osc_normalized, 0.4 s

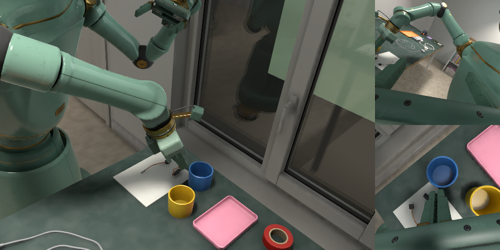R 627 -247 66, 37 22 -90, 51 -86 0, 3. L 447 116 267, -27 -96 -7, -93 25 26, 110. Camera 730 -876 627, -13 81 -58, 97 21 8

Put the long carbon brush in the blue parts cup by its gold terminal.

[0.097, 0.049, 0.428, -0.016, 0.058, -0.306, 0.92, 0.000, 0.000, 0.000, 0.000, 0.000, 0.000, -1.00]
